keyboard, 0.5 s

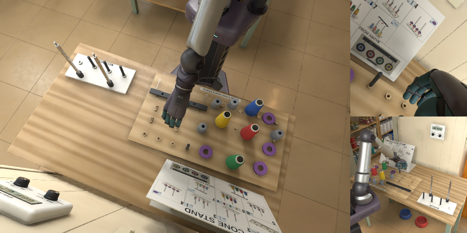R 30 721 249, -3 100 -6, -38 -7 -92, 28, tips 15 25 124, 21 69 126, 4 68 125, -13 69 122, -27 71 110. Base. Camera 871, 2 94 34, 100 -2 0

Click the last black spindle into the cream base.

> d30 f25 s65 q4
